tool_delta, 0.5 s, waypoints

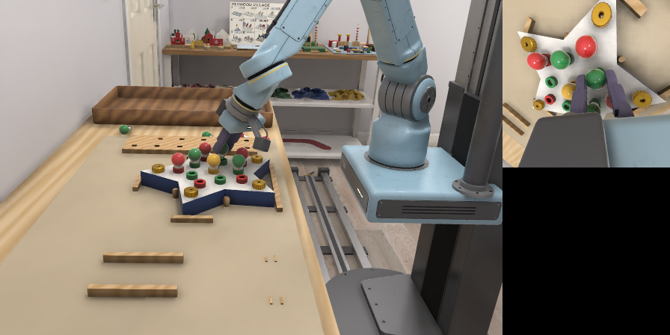R -55 331 906, -46 88 15, 59 18 79, 25. Base. Camera 1181, 1 38 92, 100 -3 0

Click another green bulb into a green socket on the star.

R492503515500500500475 B500500500
